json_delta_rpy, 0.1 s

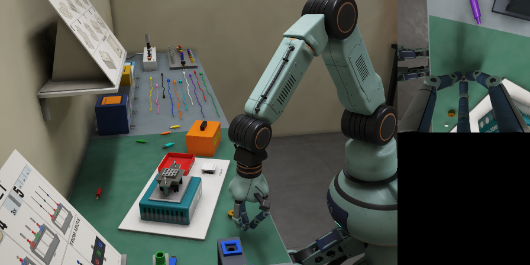R 374 217 849, 1 0 -100, 94 -33 1, 8, tips 0 -12 146, 11 6 146, -11 6 146. Base. Camera 558 987 1469, -8 -90 -42, -99 11 -4

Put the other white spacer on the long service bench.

{"arm": {"position": {"x": -2.9, "y": 0.9, "z": -10.8}, "grip": 0.00}}
